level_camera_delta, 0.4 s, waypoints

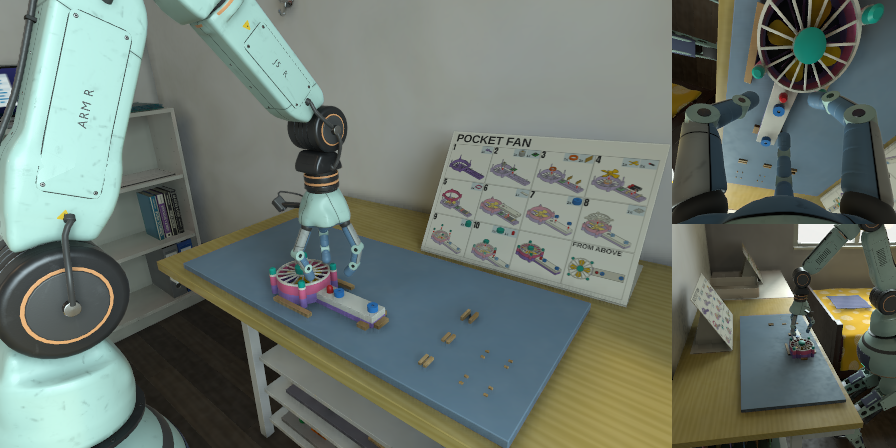R -37 348 675, 0 100 1, 80 0 61, 63, tips 0 -40 147, 34 20 147, -33 19 147. Base. Camera 441, -2 37 93, 100 6 0

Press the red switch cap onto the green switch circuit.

R500448500500500500507t500497500i504502500m496502500 B500500500
